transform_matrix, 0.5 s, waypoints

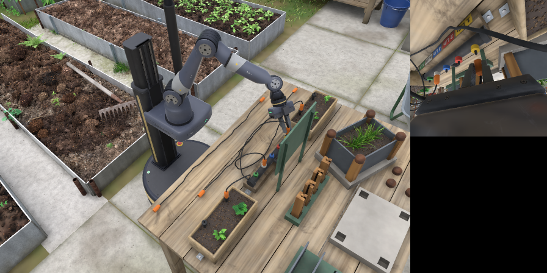R 633 139 128, 55 -23 -80, 38 92 0, 17. Base. Camera 1018 -818 1220, -45 48 -75, 77 63 -6
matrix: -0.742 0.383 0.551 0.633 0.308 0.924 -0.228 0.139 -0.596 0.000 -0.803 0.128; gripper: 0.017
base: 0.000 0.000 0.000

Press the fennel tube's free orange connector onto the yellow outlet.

matrix: -0.742 0.384 0.550 0.634 0.308 0.924 -0.228 0.138 -0.596 0.000 -0.803 0.114; gripper: 0.000
